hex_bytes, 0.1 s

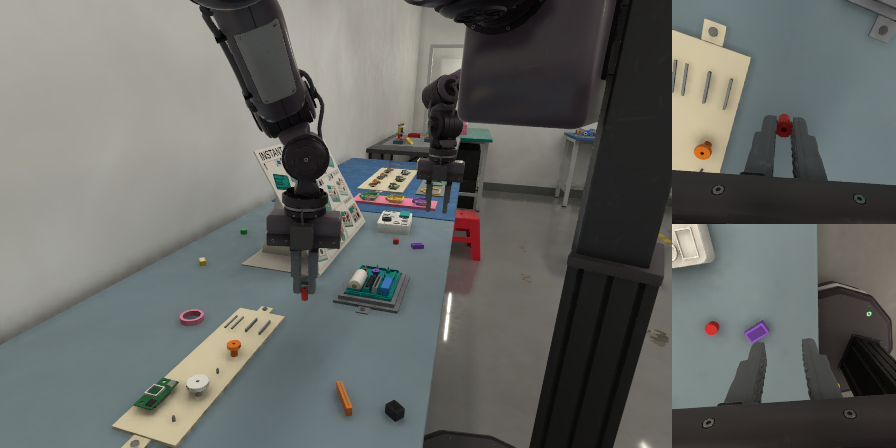R 266 280 1031, 0 100 0, 96 0 -29, 30. L -43 301 610, 0 100 0, 100 0 -6, 13. Base. Camera 391, 1 31 95, 100 -3 0

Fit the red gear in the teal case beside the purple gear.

800800800800800800B9A91289A7FF80880185CFFF800800800
